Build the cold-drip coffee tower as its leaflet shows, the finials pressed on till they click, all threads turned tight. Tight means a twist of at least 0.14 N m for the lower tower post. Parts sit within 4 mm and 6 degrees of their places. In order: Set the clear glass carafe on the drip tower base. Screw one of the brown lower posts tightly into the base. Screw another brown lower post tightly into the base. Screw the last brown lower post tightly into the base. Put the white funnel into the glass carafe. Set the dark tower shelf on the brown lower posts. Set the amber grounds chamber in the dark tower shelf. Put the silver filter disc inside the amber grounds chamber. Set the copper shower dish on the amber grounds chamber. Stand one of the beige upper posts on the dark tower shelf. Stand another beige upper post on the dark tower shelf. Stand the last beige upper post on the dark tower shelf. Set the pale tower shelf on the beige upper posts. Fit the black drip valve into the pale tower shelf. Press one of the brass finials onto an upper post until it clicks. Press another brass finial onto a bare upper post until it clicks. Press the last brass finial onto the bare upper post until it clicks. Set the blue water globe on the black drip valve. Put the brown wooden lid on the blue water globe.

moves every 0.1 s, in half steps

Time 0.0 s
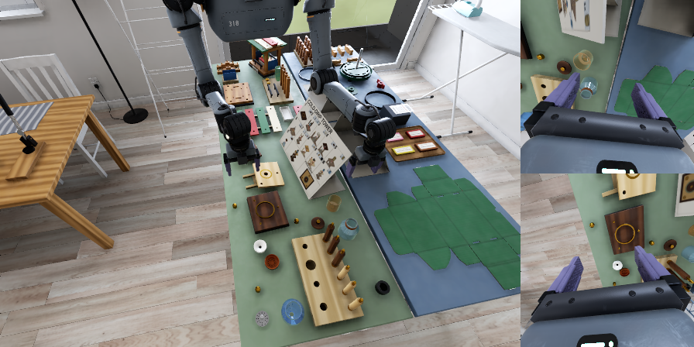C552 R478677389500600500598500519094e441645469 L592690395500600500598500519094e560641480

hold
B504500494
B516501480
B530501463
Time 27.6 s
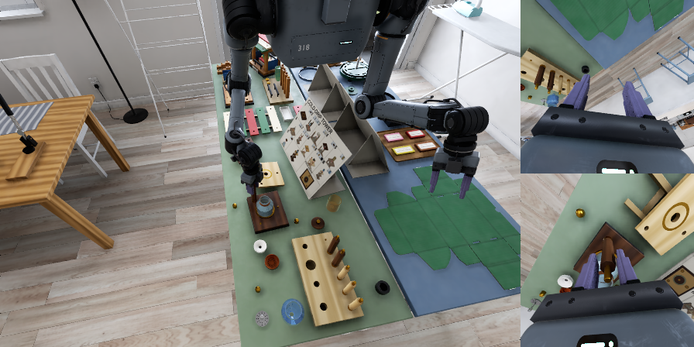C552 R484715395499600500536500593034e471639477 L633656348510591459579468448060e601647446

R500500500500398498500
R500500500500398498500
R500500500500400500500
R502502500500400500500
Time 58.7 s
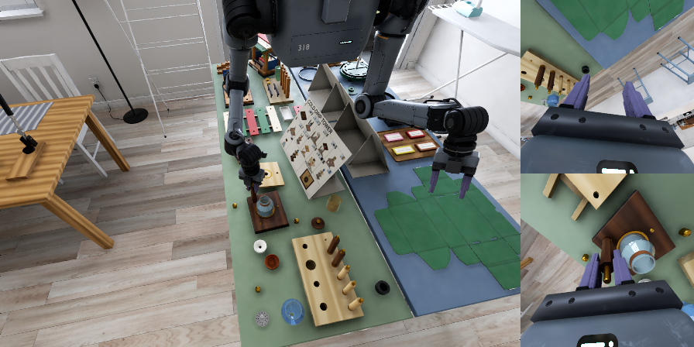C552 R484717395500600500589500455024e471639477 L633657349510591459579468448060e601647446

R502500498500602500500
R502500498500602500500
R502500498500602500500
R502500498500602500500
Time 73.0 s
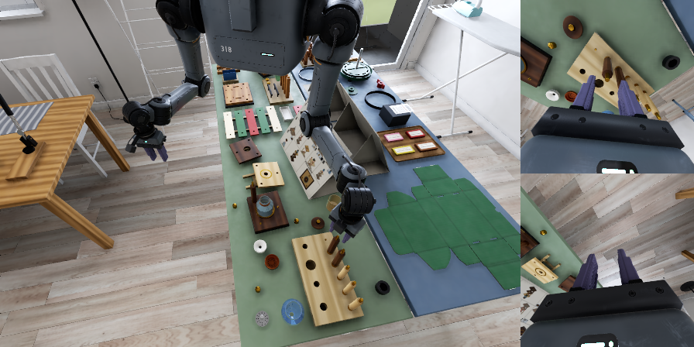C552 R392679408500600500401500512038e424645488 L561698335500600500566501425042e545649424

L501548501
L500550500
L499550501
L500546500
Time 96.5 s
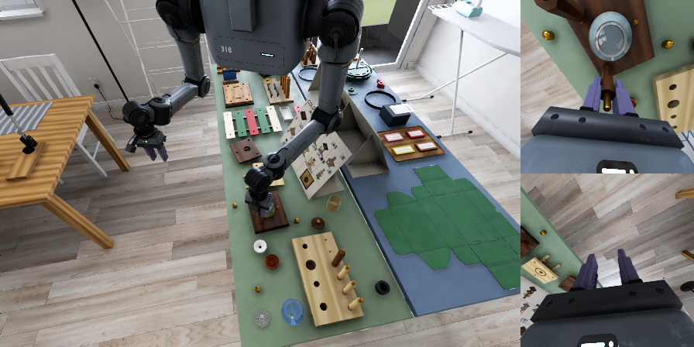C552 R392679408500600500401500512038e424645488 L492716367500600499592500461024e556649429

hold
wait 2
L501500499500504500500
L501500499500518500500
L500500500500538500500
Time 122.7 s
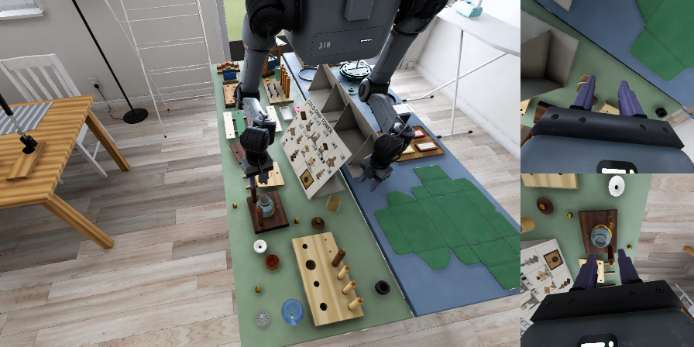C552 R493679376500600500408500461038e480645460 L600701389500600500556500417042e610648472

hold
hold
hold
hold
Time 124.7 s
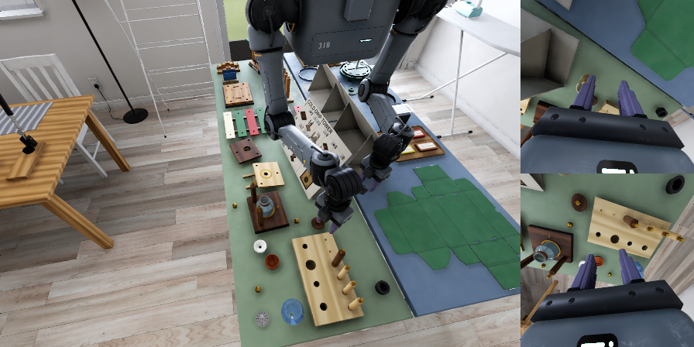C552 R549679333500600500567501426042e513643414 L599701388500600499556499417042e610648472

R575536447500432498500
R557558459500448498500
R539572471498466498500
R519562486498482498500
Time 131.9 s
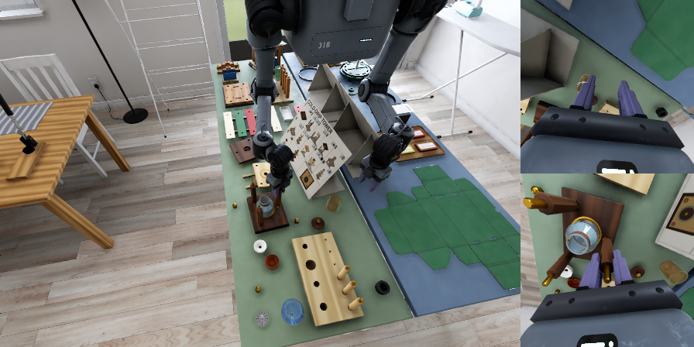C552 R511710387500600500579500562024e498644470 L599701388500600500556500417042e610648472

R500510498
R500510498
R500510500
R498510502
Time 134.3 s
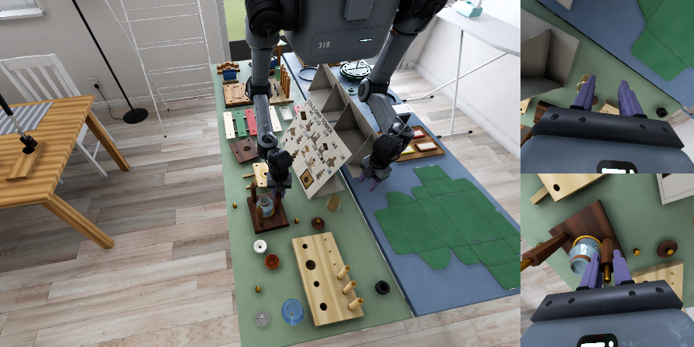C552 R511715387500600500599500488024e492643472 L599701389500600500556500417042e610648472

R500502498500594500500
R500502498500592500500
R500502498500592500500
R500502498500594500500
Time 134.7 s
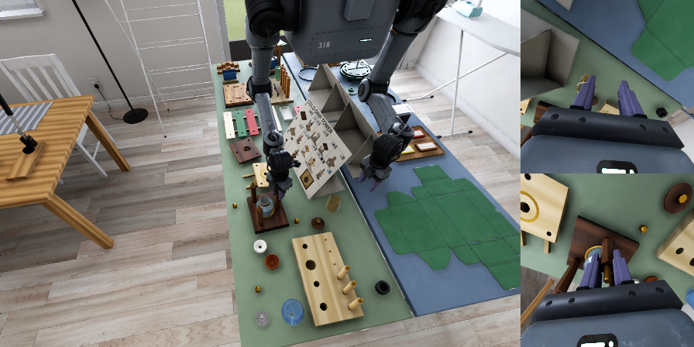C552 R511715387500600500568500427024e493643474 L599701389500600500556500417042e610648472

R498502498500594500500
R498502498500592500500
R500502498500592500500
R500502498500592500500
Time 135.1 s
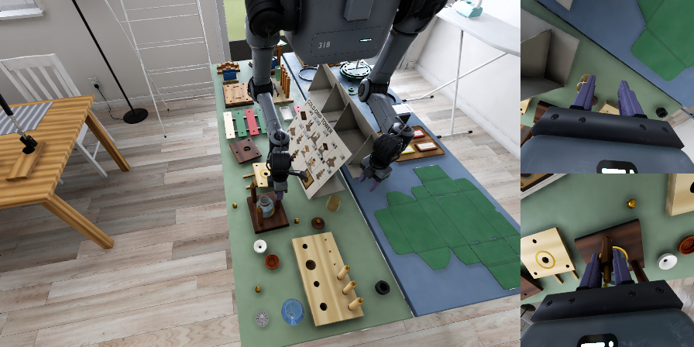C552 R511715387500600500504500400024e494643474 L599701389500600500556500417042e610648472

R500502498500592498500
R498502498500592498500
R500502498500592500500
R498502498502592500500
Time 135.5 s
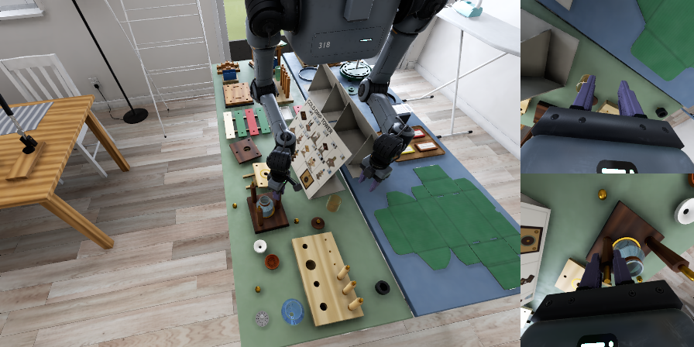C552 R511715387500600500439500421024e497644472 L599701389500600500556500417042e610648472

R498502498500592500500
R500502498500592500500
R500502498500592500500
R500502498500592498500
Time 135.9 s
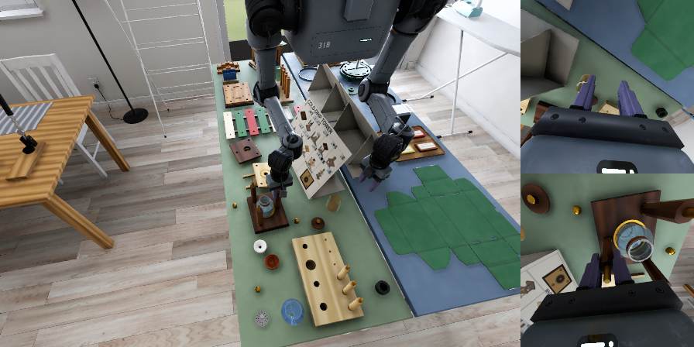C552 R511715387500600501402500480024e500645468 L599701389500600500556499417042e610648472

R500502498500592498500
R500502498500592500500
R500502498500590500500
R500502498500568500500e552496493
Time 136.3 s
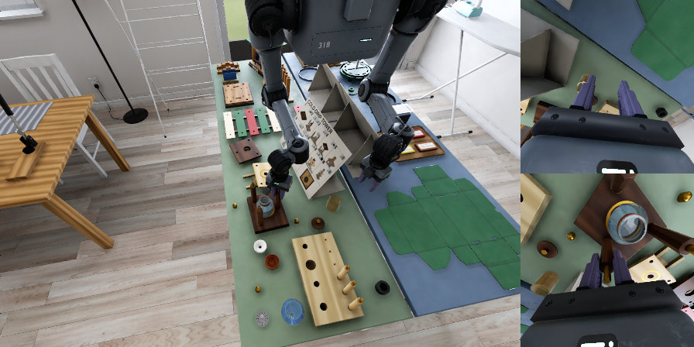C552 R511715387500600501411500545024e509646464 L599701389500600500556499417042e610648472

R500502498500538500500e523498503
R500500500500530500500e511498502
R498500500500534500500e513500503
R500502498500526500500e506500501
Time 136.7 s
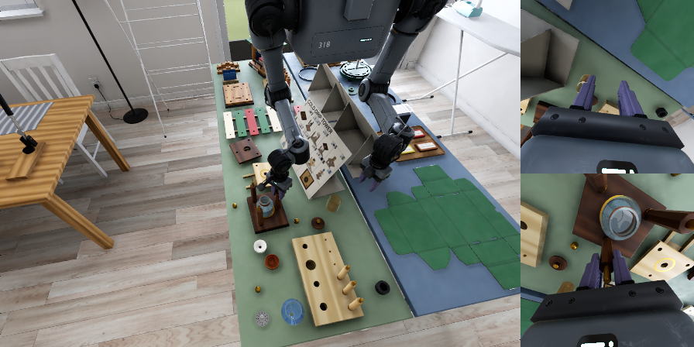C552 R511715387500600501425500566024e512645463 L599701388500600500556499417042e611648472

hold
hold
hold
R500500500500500500500 L500498500
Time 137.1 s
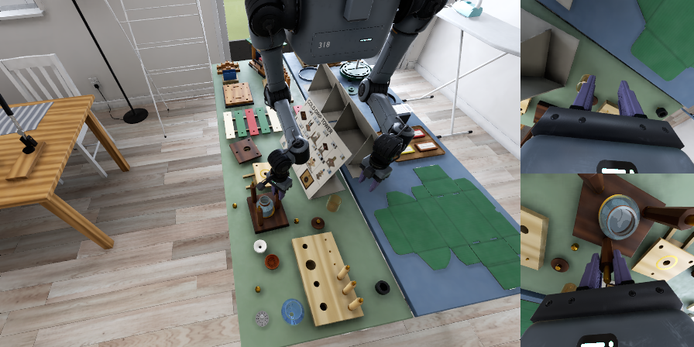C552 R511715387501600501426500567024e512645463 L599701389500600500556500417042e611648472

hold
hold
hold
R500500500500500500510
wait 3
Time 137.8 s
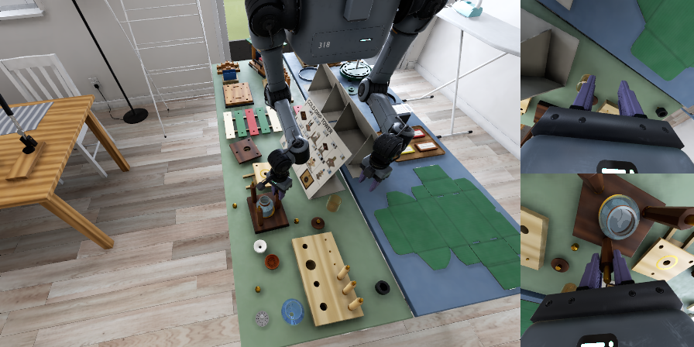C552 R511715387500600500426500568028e512645463 L599701389500600500556500417042e610648472

hold
hold
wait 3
R500500500500488500500
R500500500500470500500
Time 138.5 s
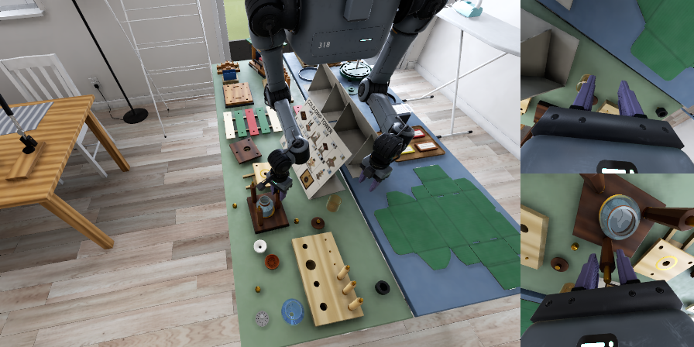C552 R511715387501600501424500565034e511645464 L599701389500600500556500417042e610648472

R498500498498446500500
R498500498498418500500
R500500500500404500500
R500500500500400500500
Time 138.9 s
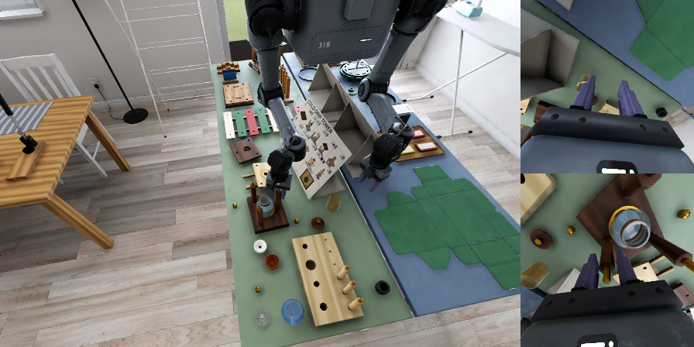C552 R511716387500600500401500513034e503645467 L599701389500600500556500417042e610648472

R502500500500398498500
R500500502500398498500
R498498500500398498500
R500498500500398498500
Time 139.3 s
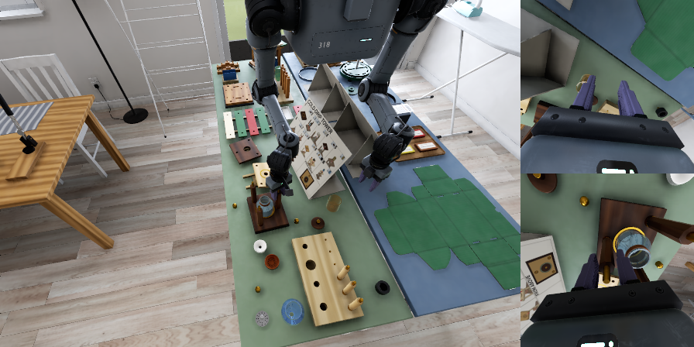C552 R511716387500600500416500446034e498644471 L599701389500600500556500417042e610648472

R502500498500400498500
R500502500500400498500
R500500500498398498500
R500500500498398500500
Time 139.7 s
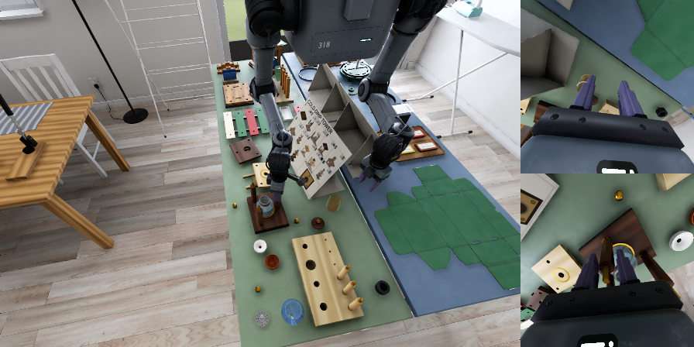C552 R511716387500600500489500401034e496643473 L599701389500600500556500417042e610648472

R500500500500398500500
R500500500500398498500
R502500500500400498500
R500500500500398500500
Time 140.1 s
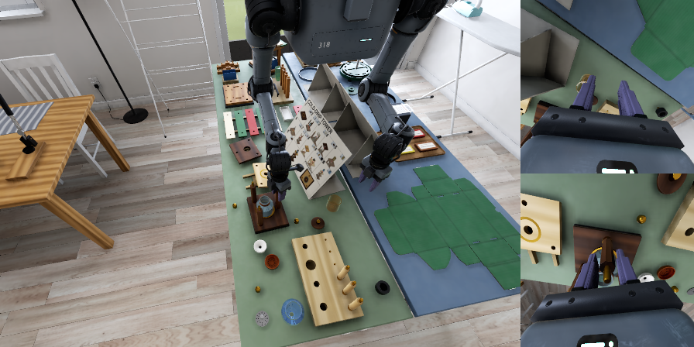C552 R511716387500600500563500422034e494643474 L599701389500600500556500417042e610648472

R500500500500398500500
R500500500500398500500
R500500500500398500500e495504485
R500500500500398498500
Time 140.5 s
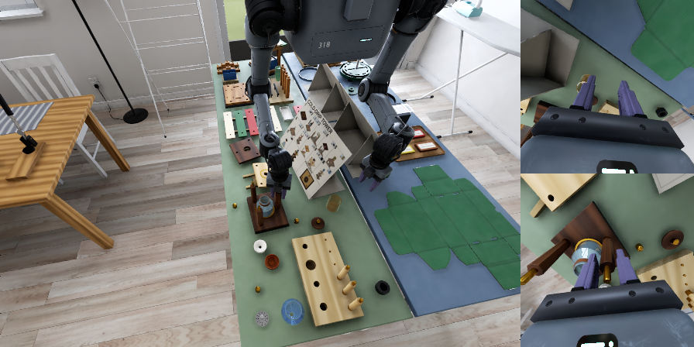C552 R511716387500600500600500491034e491643472 L599701389500600500556500417042e610648472

R500500500500398498500
R502500500500400500500
R500500500500400500500
R498500500502398500500e489508470
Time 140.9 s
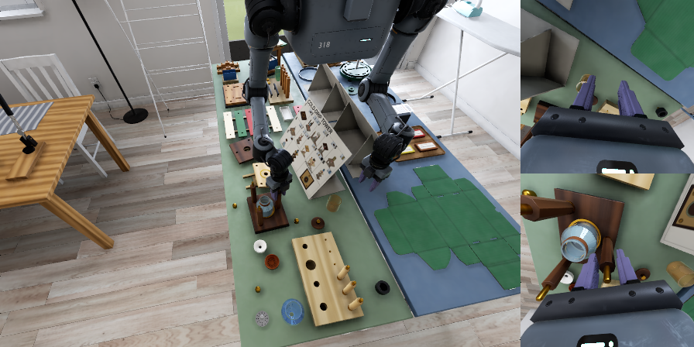C552 R511716387500600500576500565034e489644468 L599701388500600500556499417042e610648472

R500500500502398500500
R500500498500398500500
R500500500500398500500e480504474
R500500500500398500500e496504489
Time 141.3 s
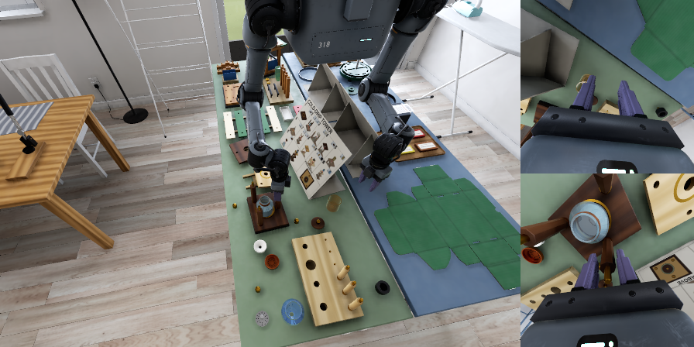C552 R511715387500600500507500600034e484645461 L599701388500600499556500417042e610648472

R502502502502400500500e503502497
R500502502500400500500e504498499
R500500500500398498500e500500502
R500500500500396500500e502500502
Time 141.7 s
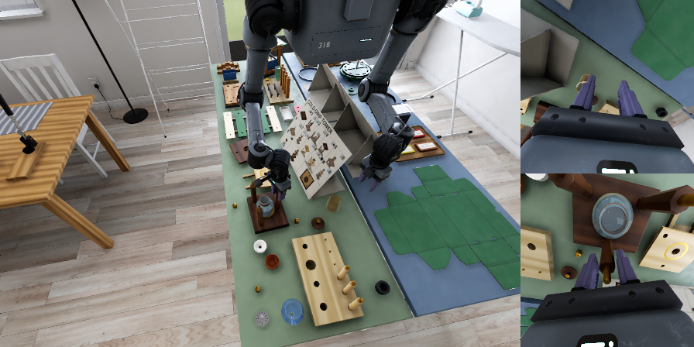C552 R511716387500600500434500575034e484645461 L599701389500600500556500417042e610648472

R500500500500398500500e500500500
R500500500500400500500e500500500
R500498500500416500500e498500498
R500498500500440498500e498500498
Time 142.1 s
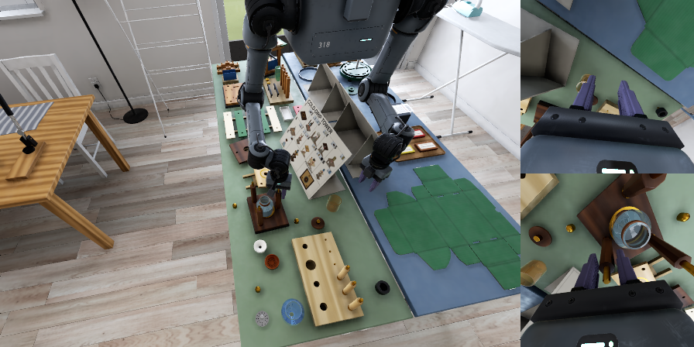C552 R511716387500600500401500512034e485645461 L599701389500600500556500417042e610648472

R500500498500466498500e498500500
R500500500500486500500
hold
R500500500
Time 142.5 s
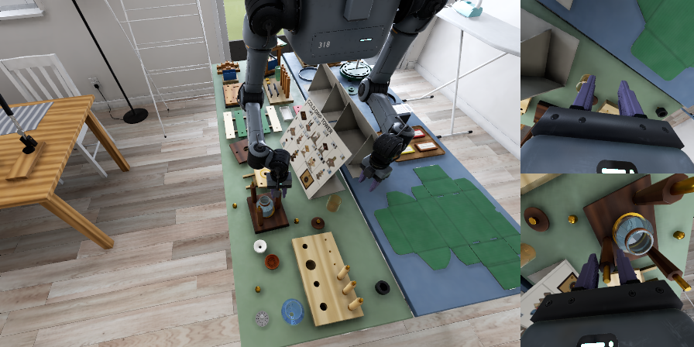C552 R511715387500600500400500496034e484645461 L599701389500600500556500417042e610648472

R500500498500502500466
hold
R500500500
hold
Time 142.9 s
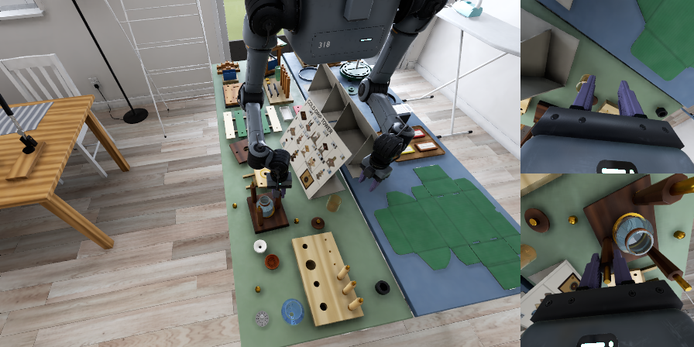C552 R511715387500600500400500496024e485645460 L599701389500600500556500417042e610648472

hold
hold
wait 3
R498500500500512500500
R498500500500528500500
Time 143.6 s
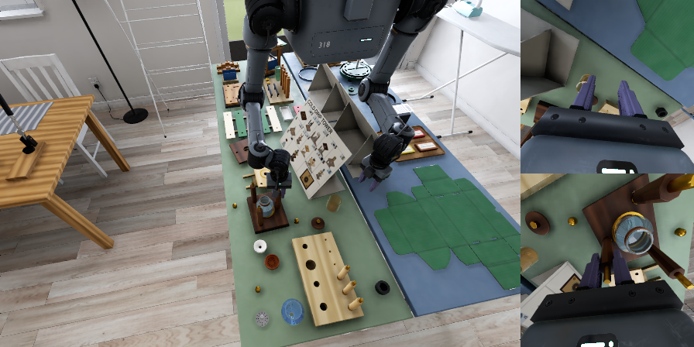C552 R511715387501600500400501503024e485645461 L599701389500600500556500417042e610648472

R500500500500556500500
R500500500500584500500
R500500500500598500500
R500500500502602500500
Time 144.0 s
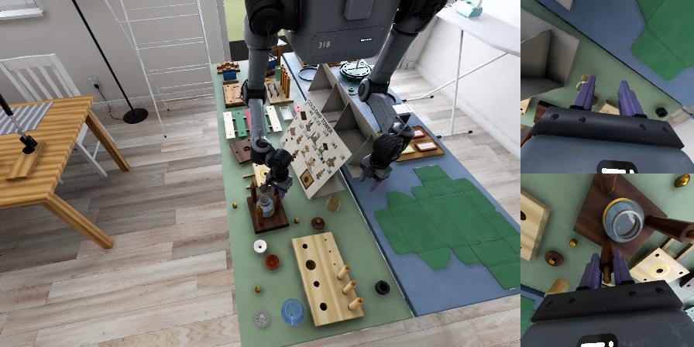C552 R511716387500600499422500563024e487644466 L599701389500600500556500417042e610648472

R500500500502604500500
R500500500502604500500
R500500500502602500500
R500500500500602500500
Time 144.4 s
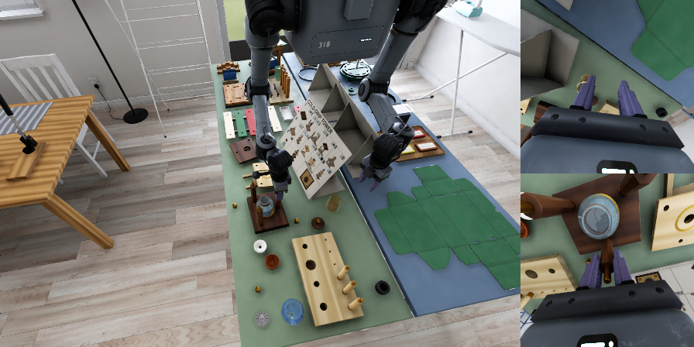C552 R511716387500600500491500600024e491643471 L599701389500600500556500417042e610648472

R500500500500604500500
R500500500502604500500
R500500500502602498500
R500500498500602500500
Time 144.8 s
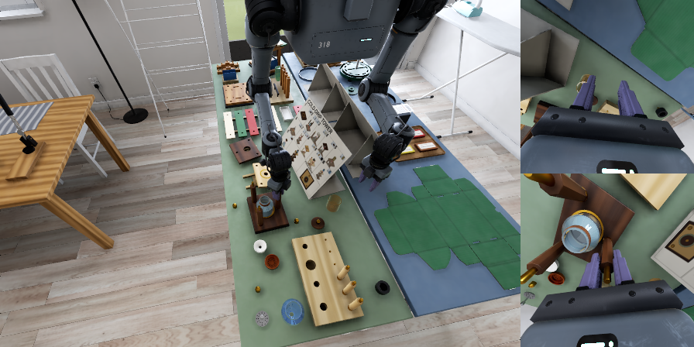C552 R511716387500600500566500575024e493642474 L599701389500600500556500417042e610648472

R500500498500604500500
R500502498500604500500
R500502498500604498500
R500502498500604498500
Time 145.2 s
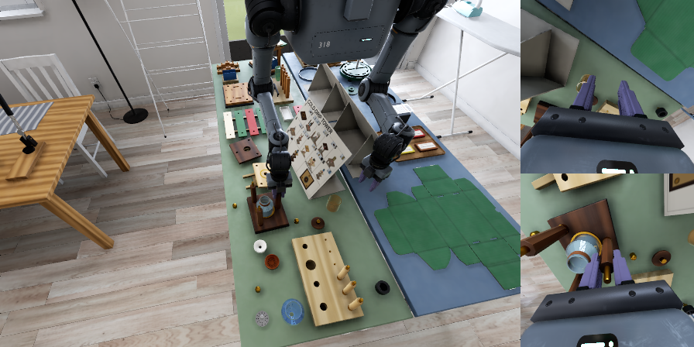C552 R511716387500600500600500504024e494642474 L599701389500600500556500417042e610648472

R500502498500602500500
R500502498500604500500
R500502498500604500500
R498502498500602500500
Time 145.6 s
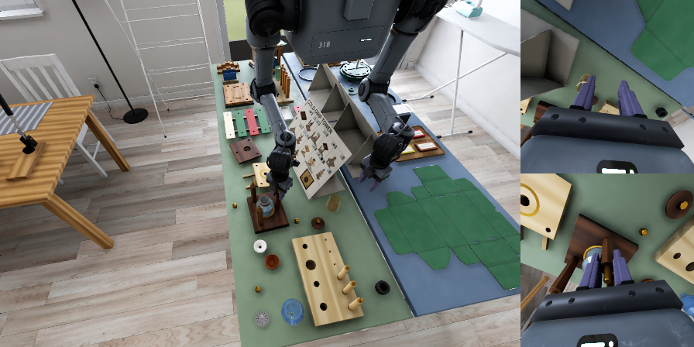C552 R511716387500600500579500439024e497643472 L599701389500600500556499417042e610648472

R498502498500604500500
R498502498500604500500e537508480
R498502498500604500500
R498502498500602500500
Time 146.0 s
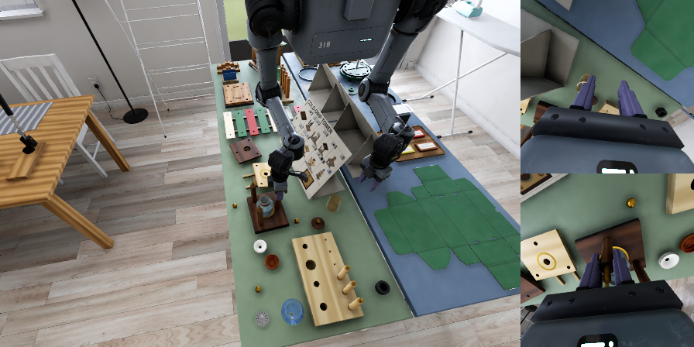C552 R511716387500600500500500400024e502645468 L599701388500600499556499417042e610648472

R498502498500602500500e548502486
R498502500500604500500e533500493
R498502500500604500500e518500500
R498502500500604500500e509500502
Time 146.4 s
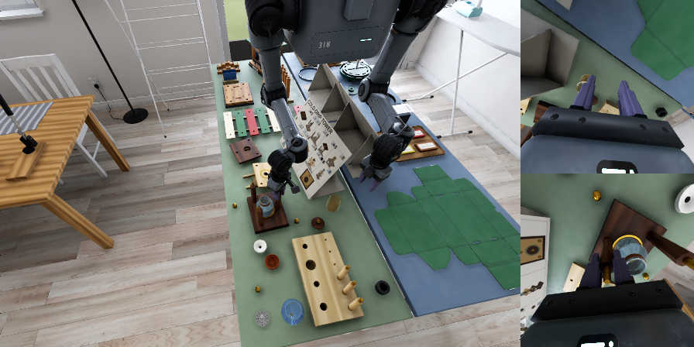C552 R511716387500600500428500430024e508645465 L599701388500600499556499417042e610648472

R498502500500604500500e507498503
R498502500500604500500e505498503
R498502500500604500500e505500503
R498502500500602500500e506500501
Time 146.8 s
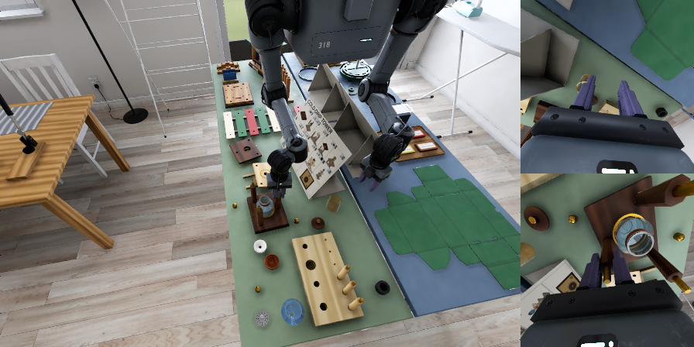C552 R511716387501600500400501504024e509645465 L599701388500600500556499417042e610648472

R498502500500602500500e516498497
R500502500500602500500e519496494
R500502500500584500500e512498497
R500502500500560500500
